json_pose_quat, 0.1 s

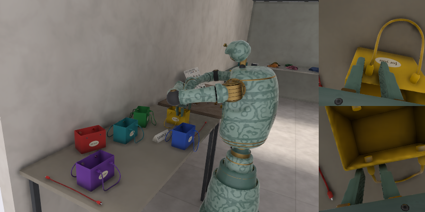R 449 -108 98, 0 16 -99, 100 0 0, 25. L 452 17 99, -1 -15 -99, 100 -3 0, 25. Base. Camera -164 1529 688, 44 -84 -31, -88 -48 6
{"right": {"position": [0.449, -0.108, 0.098], "rotation": [0.058, -0.704, -0.706, -0.057], "gripper": 0.025}, "left": {"position": [0.452, 0.017, 0.099], "rotation": [0.052, 0.716, 0.694, -0.056], "gripper": 0.025}, "base": [0.000, 0.000, 0.000]}

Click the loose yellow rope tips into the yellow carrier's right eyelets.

{"right": {"position": [0.449, -0.109, 0.098], "rotation": [0.057, -0.704, -0.706, -0.055], "gripper": 0.026}, "left": {"position": [0.451, 0.019, 0.099], "rotation": [0.050, 0.716, 0.694, -0.055]}}
